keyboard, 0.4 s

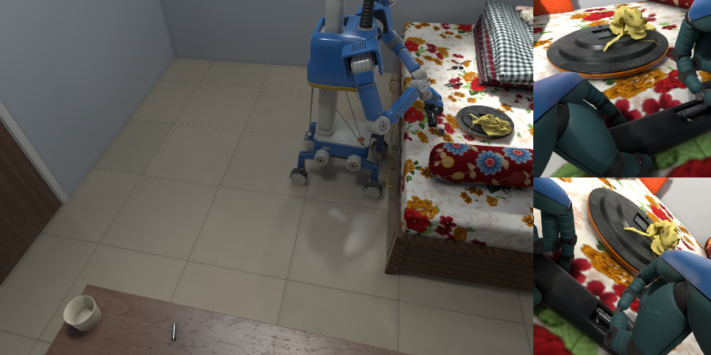R 853 1381 1715, 6 100 -1, 97 -6 -23, 0, tips 18 36 106, 19 57 108, 6 45 63. L 881 1415 1795, -16 80 -58, -96 0 27, 27, tips 19 -17 124, 15 -73 125, 6 -45 63. Base. Camera 1429, -5 73 68, 100 6 0

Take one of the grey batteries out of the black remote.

R> d20 s9 j1 L> x15
